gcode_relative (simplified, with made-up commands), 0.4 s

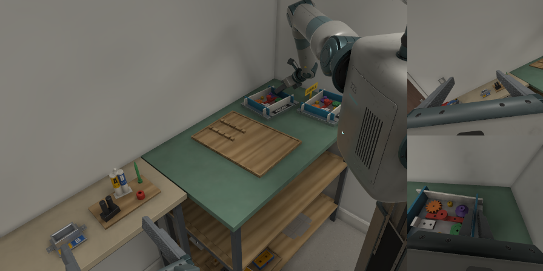R 52 -956 54, 37 -60 -71, -85 -53 0, 15. L 651 224 469, 57 -82 -7, -79 -53 -30, 128. Base. Camera 473 556 901, 1 -81 -59, -99 6 -9

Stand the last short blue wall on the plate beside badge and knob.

T1 G91 G1 X-0.3 Y0.4 Z14.4 A0.0 B0.0 C0.0 S19.9
